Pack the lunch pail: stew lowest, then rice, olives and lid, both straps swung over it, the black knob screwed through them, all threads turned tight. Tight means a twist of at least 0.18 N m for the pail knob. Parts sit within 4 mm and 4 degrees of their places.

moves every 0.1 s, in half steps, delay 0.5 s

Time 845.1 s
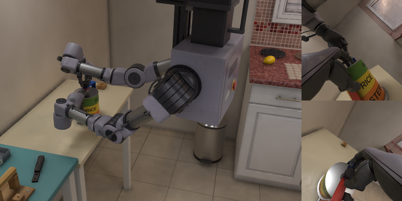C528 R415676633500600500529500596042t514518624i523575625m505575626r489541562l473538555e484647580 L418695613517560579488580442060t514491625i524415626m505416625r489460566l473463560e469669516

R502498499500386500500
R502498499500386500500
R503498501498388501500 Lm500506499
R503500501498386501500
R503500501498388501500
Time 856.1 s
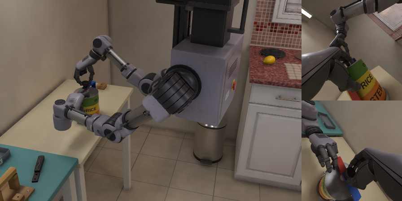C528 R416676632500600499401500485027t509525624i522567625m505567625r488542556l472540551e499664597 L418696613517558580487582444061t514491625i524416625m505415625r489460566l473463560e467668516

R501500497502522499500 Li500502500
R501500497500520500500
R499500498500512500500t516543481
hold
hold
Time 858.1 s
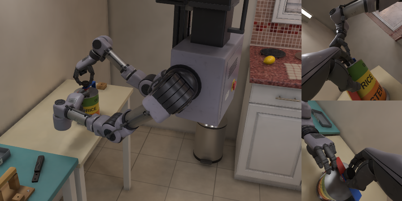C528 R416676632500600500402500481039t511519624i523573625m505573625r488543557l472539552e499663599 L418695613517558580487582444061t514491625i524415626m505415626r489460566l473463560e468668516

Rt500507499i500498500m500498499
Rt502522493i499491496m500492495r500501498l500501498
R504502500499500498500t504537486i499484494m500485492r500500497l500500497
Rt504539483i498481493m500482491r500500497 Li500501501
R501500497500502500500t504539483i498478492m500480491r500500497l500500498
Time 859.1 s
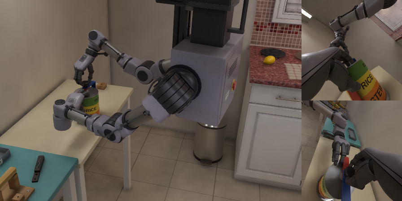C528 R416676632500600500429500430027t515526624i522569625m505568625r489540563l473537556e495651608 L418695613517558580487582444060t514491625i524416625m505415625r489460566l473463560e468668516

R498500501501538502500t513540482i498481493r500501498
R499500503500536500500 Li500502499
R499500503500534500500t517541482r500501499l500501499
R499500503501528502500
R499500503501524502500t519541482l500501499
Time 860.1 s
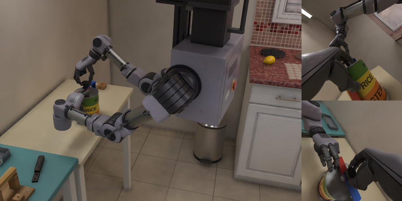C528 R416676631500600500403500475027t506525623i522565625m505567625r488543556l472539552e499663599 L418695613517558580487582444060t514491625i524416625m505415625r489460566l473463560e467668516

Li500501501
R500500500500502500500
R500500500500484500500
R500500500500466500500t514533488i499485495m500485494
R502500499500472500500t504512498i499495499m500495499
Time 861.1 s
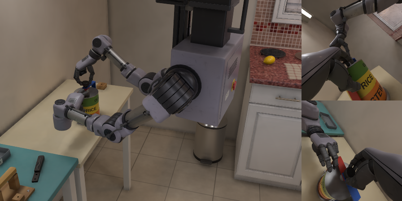C528 R416676632501600500405501468028t514524624i522567625m505566625r488543556l472540551e498661602 L418695613517558580487582444060t514491625i524416626m505416625r489460566l473463560e468668516

R504486498t501494499i501507500m500506500r500499502l500499502 L505510497i500502499
R505472502498502501500t503493500i501510500m500509500r500499505l500499504 L506492493t501503499i500498499m500521495
R524458518497502512500t504492500i501511500m500511500r500499505l500499504 L505472473t501505499i501495499m500517496
R548456532495500522500t504493501i501510501m500510501r500499506l500499505 L503460450t500504500i501494500m500509497
R569466547495500527500i501505500m500506500r500499505l500499504 L503462432m500491502
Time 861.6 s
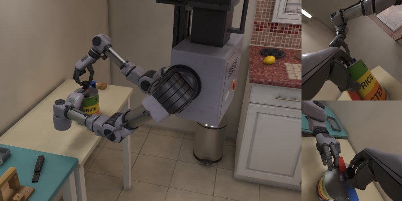C528 R416676632500600500406500465033t510521624i522569625m505569625r488543556l472540551e498661602 L418695613517558580487582444060t514491625i524416626m505416625r489460566l473463560e468668516

R573476556494500529500i500501500m500502500r500499504l500499504 L504474419m500481504
R576484557492498530500 L504484410500500500500m500481503
R577488556492498530500 L503488408
R570488549493500528500 L503490417m500494500
R553490537494500520500 L502490433
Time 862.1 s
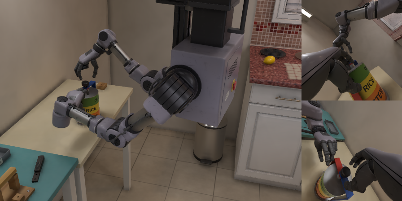C528 R423667637489599498407489466057t514511624i524583626m505583625r489541563l473539556e507665611 L419688605517560578488580441058t515495624i524411625m505433622r489460566l473463560e474676511

R530494521497500512500 L500494458m500499500
R511498510498500505500 L500496480
R502500504
hold
hold
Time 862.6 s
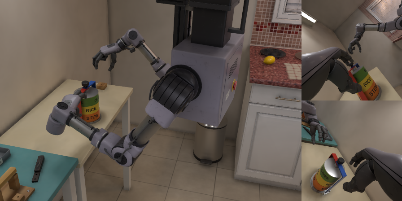C528 R441662650464593493413464467059t515510624i524583625m505584625r489540565l473538559e539669632 L419684583516560578488580441070t515496625i524411625m505411625r489460566l473463560e478684495

hold
hold
hold
hold
hold
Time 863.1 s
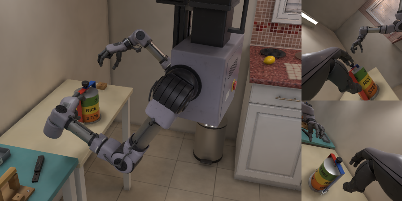C528 R443661652460591492415460467059t515510624i524583625m505584625r489540565l473538559e543669634 L419683579516560578488580441070t515496625i524411625m505411625r489460566l473463560e477685493

hold
hold
hold
hold
hold
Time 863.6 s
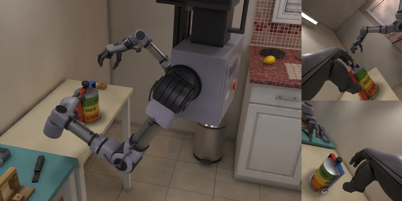C528 R443661652460591492414460467059t515510624i524583625m505584625r489540565l473538559e543669634 L419683579517560578488580441070t515496625i524411625m505411625r489460566l473463560e477685493

hold
hold
hold
hold
hold
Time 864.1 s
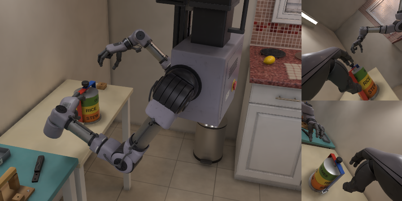C528 R443661652460591492414460467059t515510624i524583625m505584625r489540565l473538559e543669634 L419683579517560578488580441070t515496625i524411625m505411625r489460566l473463560e477685493

done
